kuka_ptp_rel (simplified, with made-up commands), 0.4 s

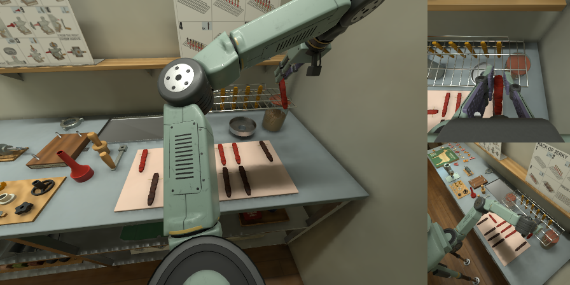R joints -8 120 70 83 101 104 107, 743 -313 306, 64 1 -77, 0 -100 -1, 19. Torso joints 561. Base. Head -6 43. Camera 239 -9 476, 73 -8 -68, -11 -99 0

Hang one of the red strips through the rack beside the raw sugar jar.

PTP_REL {A1 0.61, A2 0.18, A3 1.04, A4 -2.31, A5 1.56, A6 -1.60, A7 1.67}
GRIP(10.6)
